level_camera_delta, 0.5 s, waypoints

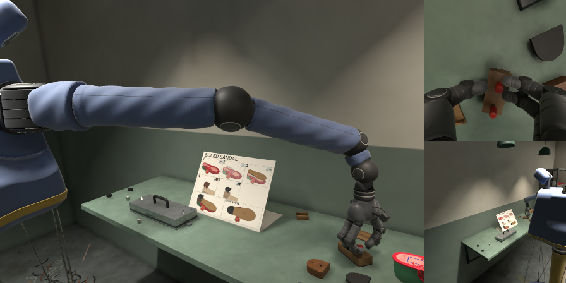R 444 574 887, -1 100 0, -94 -1 -33, 26, tips 0 -25 159, 15 23 160, -15 24 160. Base. Camera 620, -2 20 98, 100 8 0

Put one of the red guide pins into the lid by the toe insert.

R500500500499499499483t500508499i500491500m500491500 B500500500
